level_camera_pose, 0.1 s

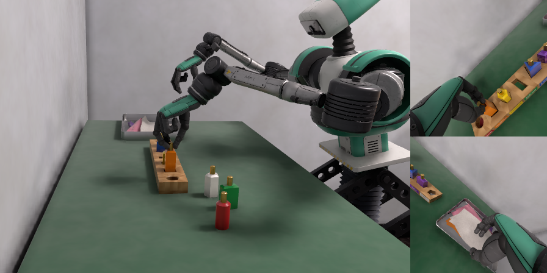R -66 200 1533, 1 100 0, -96 1 -29, 32, tips 15 23 124, 23 70 125, 7 70 125, -10 40 66, -21 39 60. L -74 267 982, -4 100 -1, 100 4 1, 3, tips 15 -37 124, 24 -53 125, 7 -58 125, -10 -42 56, -22 -42 51. Base. Camera 370, 1 24 97, 100 -5 0
R483550633501600500404501471032t500500500i500500500m500500500r500500500l500500500 L482567496496600499600504501003t500500500i500500500m500500500r500500500l500500500 B500500500

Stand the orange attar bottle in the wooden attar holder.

Rl501500499 L482568496496600499600504501000t501491497i498504499m500505498r500500501l501500500
